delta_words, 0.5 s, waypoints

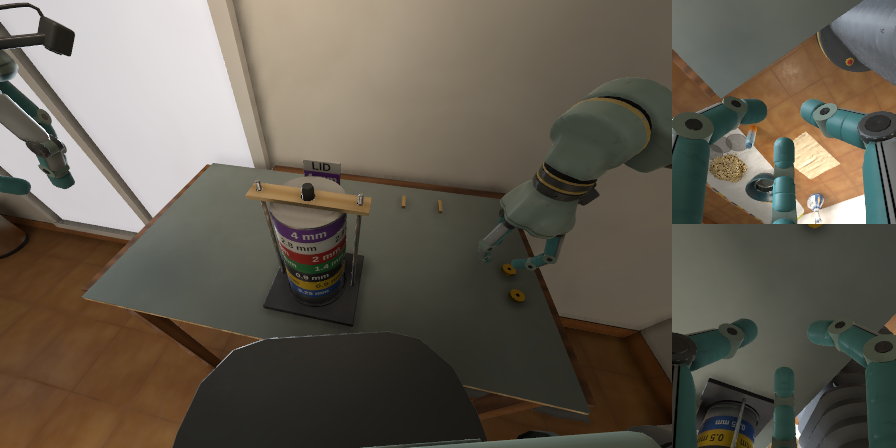R 302 363 268, -1 100 0, -23 0 -97, 44, tips 0 -32 146, 25 15 146, -25 15 146. L -335 165 234, 0 100 0, 96 0 -27, 31, tips 0 24 147, 20 -12 147, -20 -11 147. Base. Head -3 47. Camera 537, 0 73 68, 100 0 0

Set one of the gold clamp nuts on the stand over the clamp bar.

R right 108 down 99 near 8 cw 1 tipright 1 open 1t500501500i501500500m499500500 L right 0 open 1t500500500i500500500m499500500 B500500500
